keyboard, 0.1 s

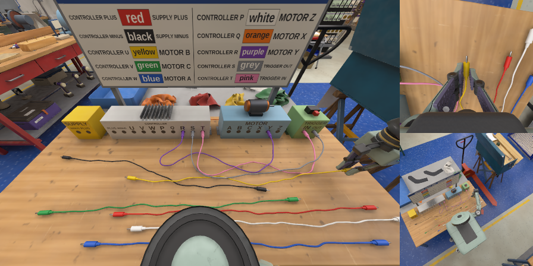R 513 416 229, 3 100 1, 13 0 -99, 12. Base. Head 0 46. Camera 477, 0 72 69, 100 0 0

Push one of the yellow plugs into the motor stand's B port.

> a13 r13 w5 q4 x11
